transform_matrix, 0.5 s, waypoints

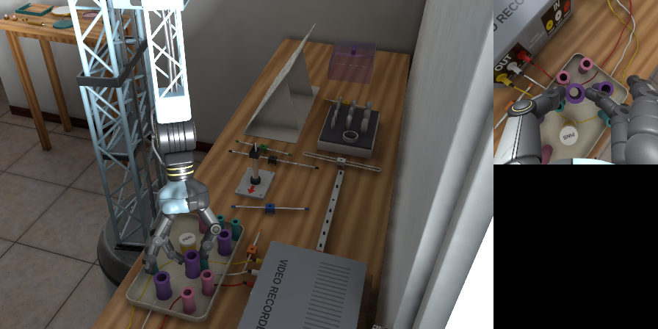R 288 -692 107, 15 -45 -88, -92 -40 5, 31, tips 0 -29 175, 30 99 175, 0 25 177, -30 99 175. Camera 499 -1423 937, -9 79 -61, 99 11 0
matrix: 0.372 -0.916 0.152 0.288 -0.799 -0.399 -0.450 -0.692 0.473 0.045 -0.880 0.107; gripper: 0.031; thumb: 0.000 -0.029 0.175; index: 0.030 0.099 0.175; middle: 0.000 0.025 0.177; ring: -0.030 0.099 0.175

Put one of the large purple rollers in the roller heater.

matrix: 0.440 -0.878 0.190 0.292 -0.766 -0.477 -0.431 -0.693 0.469 0.044 -0.882 0.231; gripper: 0.017; thumb: 0.000 -0.022 0.173; index: 0.030 0.095 0.176; middle: 0.000 0.015 0.174; ring: -0.030 0.095 0.176
